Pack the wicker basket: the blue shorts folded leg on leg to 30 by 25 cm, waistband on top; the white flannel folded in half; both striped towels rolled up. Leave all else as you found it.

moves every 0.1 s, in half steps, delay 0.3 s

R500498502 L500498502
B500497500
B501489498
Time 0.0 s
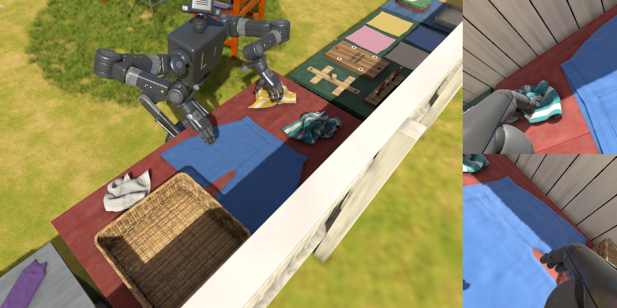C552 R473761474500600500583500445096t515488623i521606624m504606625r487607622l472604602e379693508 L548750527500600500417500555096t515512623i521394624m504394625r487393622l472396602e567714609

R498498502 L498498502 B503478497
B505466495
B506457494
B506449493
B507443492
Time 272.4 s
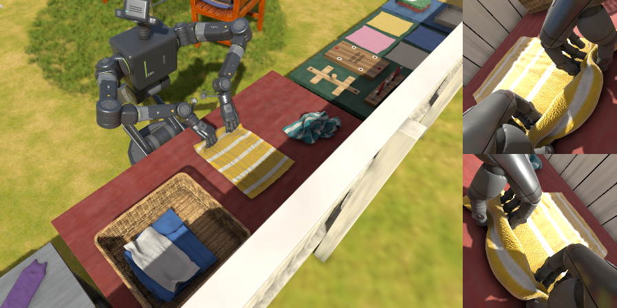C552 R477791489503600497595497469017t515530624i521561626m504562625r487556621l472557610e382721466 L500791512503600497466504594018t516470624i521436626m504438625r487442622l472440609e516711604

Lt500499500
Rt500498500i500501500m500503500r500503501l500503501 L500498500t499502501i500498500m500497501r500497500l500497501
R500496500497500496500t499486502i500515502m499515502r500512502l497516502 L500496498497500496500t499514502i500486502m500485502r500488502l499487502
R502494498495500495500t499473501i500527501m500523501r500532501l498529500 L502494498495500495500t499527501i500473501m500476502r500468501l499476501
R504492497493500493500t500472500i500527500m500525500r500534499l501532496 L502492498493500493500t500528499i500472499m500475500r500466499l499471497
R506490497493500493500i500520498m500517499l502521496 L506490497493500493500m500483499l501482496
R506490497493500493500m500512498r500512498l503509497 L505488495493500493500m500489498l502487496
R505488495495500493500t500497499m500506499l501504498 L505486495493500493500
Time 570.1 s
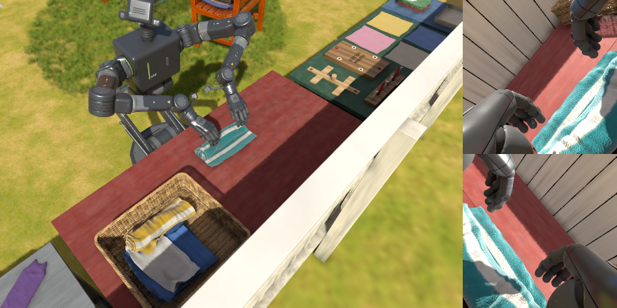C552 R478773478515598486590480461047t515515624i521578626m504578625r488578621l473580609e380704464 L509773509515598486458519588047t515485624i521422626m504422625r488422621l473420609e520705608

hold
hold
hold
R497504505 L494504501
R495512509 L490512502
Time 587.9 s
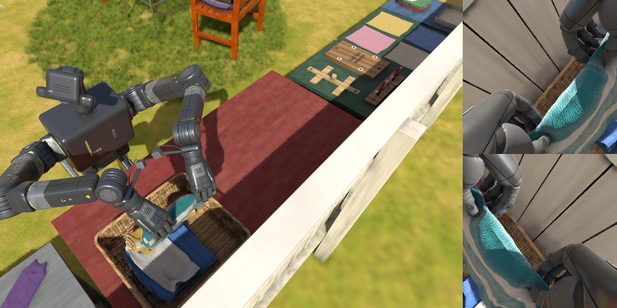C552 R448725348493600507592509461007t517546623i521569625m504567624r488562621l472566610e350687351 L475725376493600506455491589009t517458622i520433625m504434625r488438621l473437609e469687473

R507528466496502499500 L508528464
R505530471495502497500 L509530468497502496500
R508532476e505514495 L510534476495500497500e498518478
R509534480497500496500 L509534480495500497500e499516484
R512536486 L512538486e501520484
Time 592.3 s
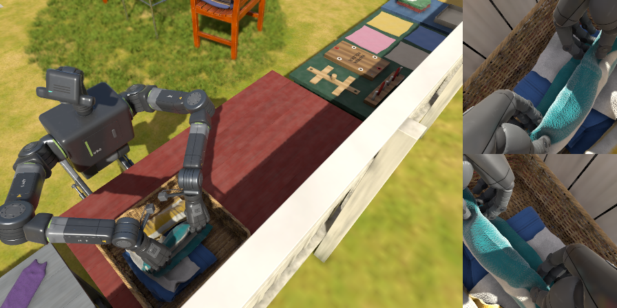C552 R441771343476594523587532463007t517546623i521569625m504567624r488561621l472566610e352707343 L466771373476594523460469586009t517458622i520433625m504435625r488438621l473437609e473706461

R521514480515500516500 L521514478515500516500
R521518480513500514500 L519518481514500514500
R517522483513500514500 L519520483512500512500
R514520487510500511500 L516518485510500509500
R509516492507500507500 L509514494507500507500
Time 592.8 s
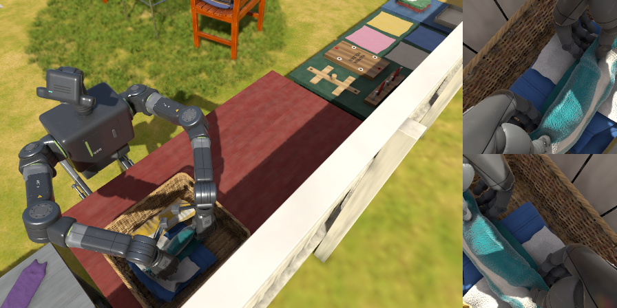C552 R446774338462585536581550469007t517546623i521569625m504567624r488561620l472566610e371716349 L472775367462585536466451580008t517458622i520433625m504435625r488439621l473437609e465718445

L500508502
hold
hold
L499498508500498500500
hold
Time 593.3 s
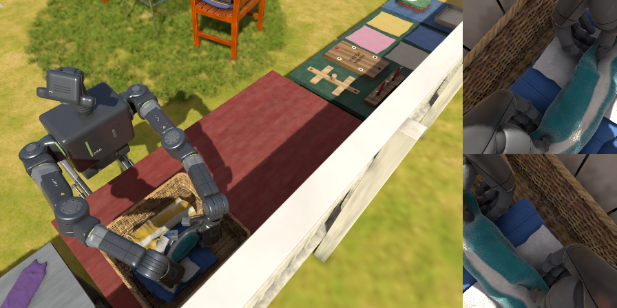C552 R449778335457580542578556473007t517546623i521568625m504567624r488561620l472566610e381723356 L474779364457580542470444577008t517457622i520433625m504435625r488439621l473437609e451727432

L497498507
hold
hold
R497498505
hold
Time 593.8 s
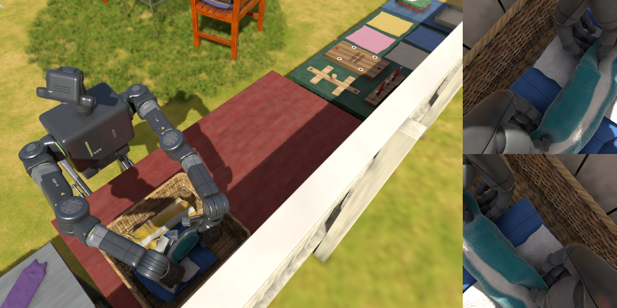C552 R449778335457580542578556473007t517546623i521568625m504567624r488561620l472566610e381722356 L475779365456580542470444577008t517457622i520433625m504435625r488439621l473437609e450727431

R497498505
hold
hold
hold
hold
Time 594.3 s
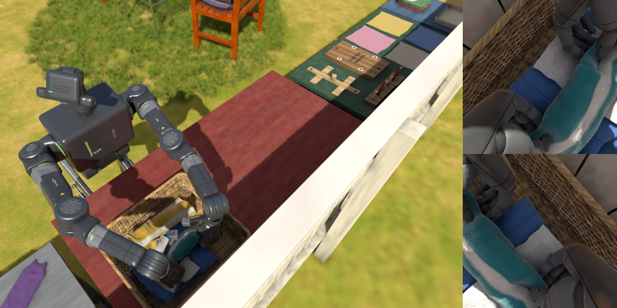C552 R449778335457580542578556473007t517546623i521568625m504567624r488561620l472566610e381722355 L475778365457580542470444577008t517457622i520433625m504435625r488439621l473437609e451727431

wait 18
R498496502498500498500t503526485i499483495m500493498r500499500l500501500 L499498504497500496500t502475487i500516495m501510496r500501500l500499500
R498494502493500495500t500508495i500492498m500500499r500506501l500506500 L501496504495500493500t500492495i501507498m501501498r500494501l499493501
R500490500488500490500t499481501i500505500m500509501r500512501l500513500 L503490504488500488500t498516502i501493501m500490500r500488501l500487501e568480555
R500488502483500485500t498469501i500511500m500513501r500516501l500513500 L501486504483500485500t498528502i501487501m500485500r500484501l500487500
R500486500481500481500t498467501i500513500m500512501r500515500l500511499e451468472 L500484502481500481500t498529502i500486500m500486500r500486500l501487499
R500486500480500479500t499474500i500508501m500506501r500509500e451466476 L500486500481500481500t499518501i500492500m500493500
R502486498480500479500t500491500i500502500m500502500r500503500 L500488498481500481500t500506500i500498500
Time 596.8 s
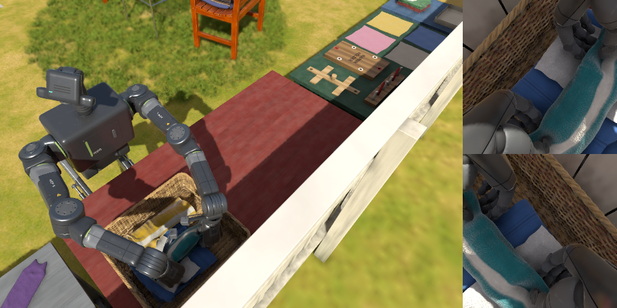C552 R449777335459583539580553471012t517542623i521569625m504570624r488567621l472572610e377720353 L475778364460583539468447578015t517461622i521432625m504432625r488433622l472430610e458724438

R502488498480500479500t500501500 L502488498479500481500t500499500m500501500l500499500
R504488497481500481500t500505501i500499500 L502490500481500481500
R504490497480500479500 L504490499480500479500t500499500
R506490497480500479500 L504490497480500479500
R504492497480500479500t500501500 L506492497478500479500
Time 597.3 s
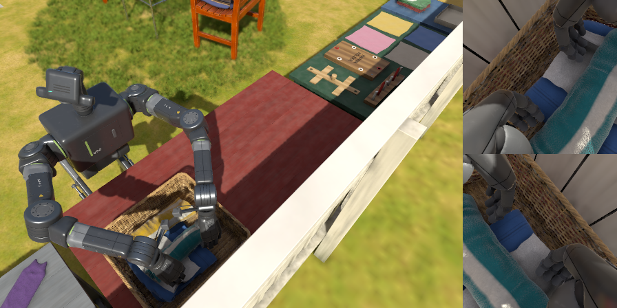C552 R451775333474593525587534464056t515509624i521580625m504581625r488581622l472583609e365713347 L476776363474593525461466585054t515488624i521419626m504419625r488419622l473417609e469718450

R504490497481502481500 L506492497479500481500
R504490497481502481500 L506492497481500481500
R504490499481500481500e482480499 L504490497481500481500
R502488500481500481500 L500486498481500481500
R498480502485500484500 L498480502483500485500
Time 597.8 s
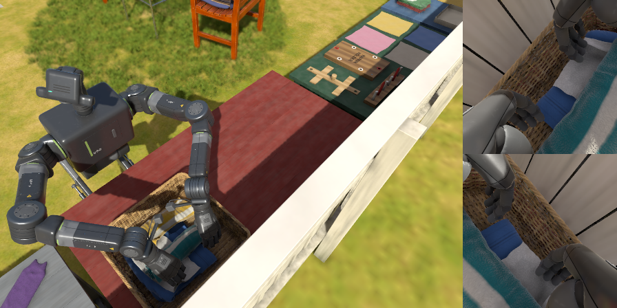C552 R452774332490599509591513460052t515513625i521580625m504581625r488581622l472583609e357709344 L478774361491599509457488589052t515487624i521419626m504420625r488419622l473417609e473714458

R495470505488500488500 L495472507488500490500
R495460507490500491500 L495460507492500491500e500476514
R493454507493500493500 L493454509492500491500e498470514
R491454510495500493500 L493454509495500493500e498474512
R491456510495500495500 L491456510495500495500e497478509
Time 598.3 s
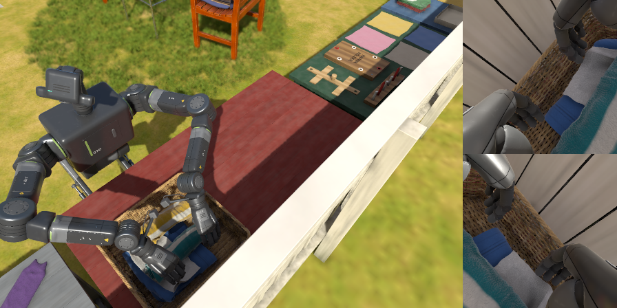C552 R453769331505600495591493459052t515513625i521580625m504581625r488581622l472583609e351703344 L479770360505600494456507590052t515487624i521419626m504420625r488419622l473417609e475709464

R489460510495500497500 L491460510e497482507
R491460510 L489460510497500496500e498480511
R490462512497500496500 L490462512498500498500e496480511
R488464514 L488464512498500498500e498482514
R488462512497500496500 L488460514498500498500
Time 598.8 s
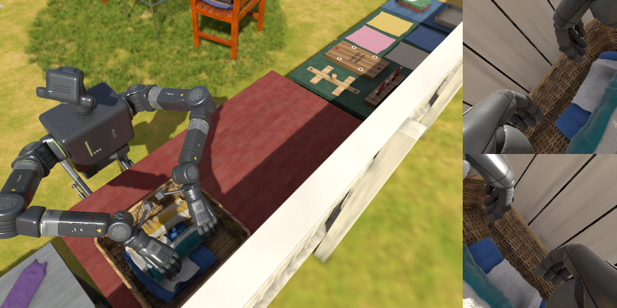C552 R452760332509599491591488459052t515513625i521580625m504581625r488581622l472583609e347699344 L477761362510599491457513589052t515487624i521419626m504420625r488419622l473417609e474704466

R486462514498500498500 L486460514497500496500
R485462517498500498500 L485462517497500496500
R483462519498500498500e481478507 L485464517497500496500
R483462519497500496500 L483464519496500499500
R483464519 L483464519498500498500
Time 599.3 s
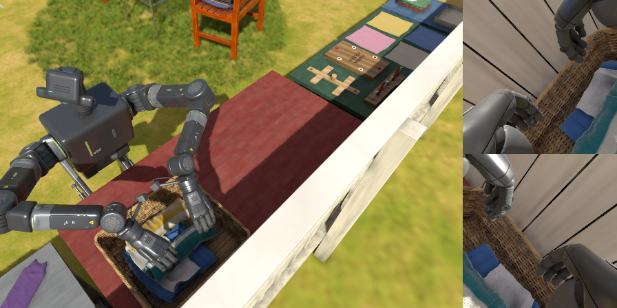C552 R449752335512599489590485460052t515513625i521580625m504581625r488581622l472583609e343695345 L475752364512599489457515589052t515487624i521419626m504420625r488419622l473417609e474699469

R481466519498500498500 L481466519498500498500
R483470519498500498500 L481468517497500496500
R485474517 L485476517
R490482512498500498500 L490482514
R493488507 L495490509
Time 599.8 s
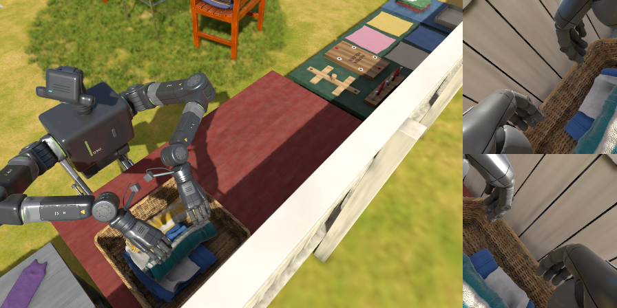C552 R445743339514598487590482460052t515513625i521580625m504581625r488581622l472583609e338691346 L471744368514598486457518589052t515487624i521419626m504420625r488419622l473417609e473694473

hold
hold
hold
hold
hold
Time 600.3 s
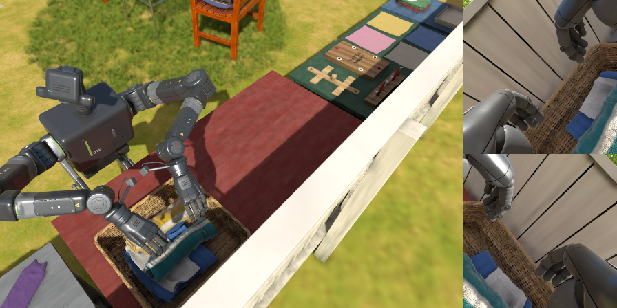C552 R443740341515598485590481460052t515513625i521580625m504581625r488581622l472583609e336689347 L469741370515598486457520588052t515487624i521419626m504420625r488419622l473417609e473693476

R500498502
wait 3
B497501500
B489501500
R499496504 B477500500
B464500500
L491490508 B453500499
B443501499
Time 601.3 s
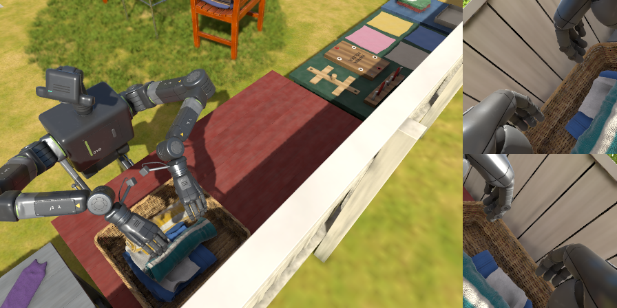C552 R443740341514598486590481460052t515513625i521580625m504581625r488581622l472583609e335689348 L469741371515598486457519588052t515487624i521419626m504420625r488419622l473417609e472693477

B436501499
B432501499
B431501499
B432501499
B436501500
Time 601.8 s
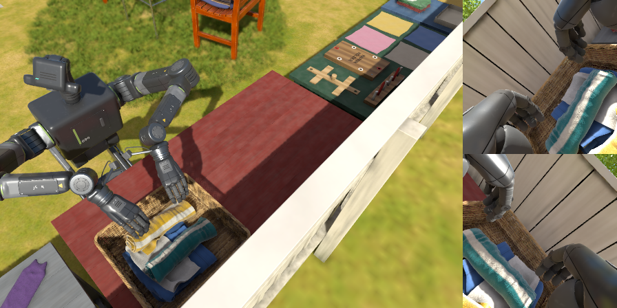C552 R424740359515598486590481460052t515513625i521580625m504581625r488581622l472583609e316689365 L450740388515598486458520588052t515487624i521419626m504420625r488419622l473417609e454692494

B442500500
B450500500
B460500499
B471501499
B485501500
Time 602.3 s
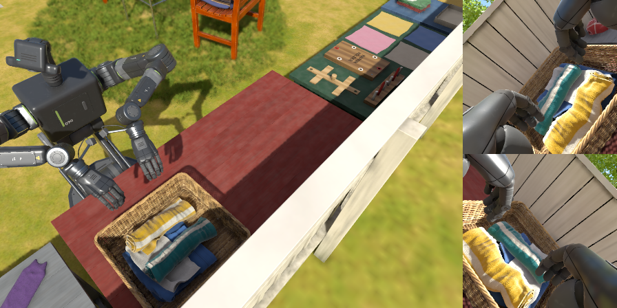C552 R398739384515598485590480460052t515513625i521580625m504581625r488581622l472583609e289689392 L423740414515598485458520589052t515487624i521419626m504420625r488419622l473417609e427693520

hold
hold
hold
hold
hold
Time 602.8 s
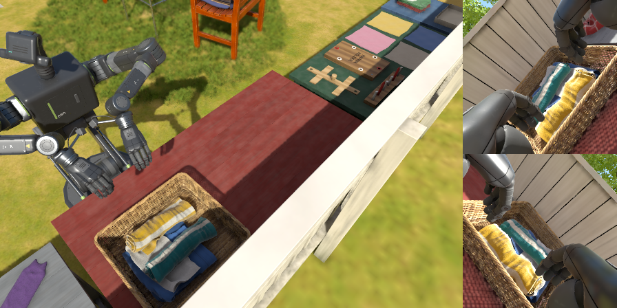C552 R390739391515598485589480460052t515513625i521580625m504581625r488581622l472583609e283689397 L416740421515598485458520589052t515487624i521419626m504420625r488419622l473417609e421693525

hold
hold
hold
L500500500
hold
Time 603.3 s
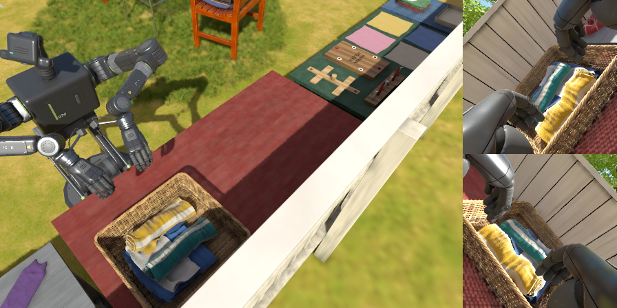C552 R391740391515598485589480460052t515513625i521580625m504581625r488581622l472583609e283689397 L416740420515598485458520589052t515487624i521419626m504420625r488419622l473417609e421692525

hold
hold
hold
hold
hold
